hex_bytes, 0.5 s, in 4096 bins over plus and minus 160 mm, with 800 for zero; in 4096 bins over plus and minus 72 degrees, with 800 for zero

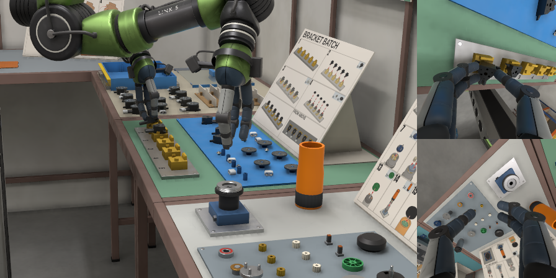R 45 318 1119, 0 100 0, 32 0 95, 38, tips 0 -28 145, 12 27 147, -12 27 147. L -144 454 1785, 20 92 -33, 36 -38 -85, 25, tips 0 22 146, 12 -21 148, -12 -18 147. Base. Camera 1311, 0 28 96, 100 -2 0

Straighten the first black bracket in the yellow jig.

800800800800800800B1E800800800800800800800800800800800800800800800EF38007917D08008697D78008617DC800800800
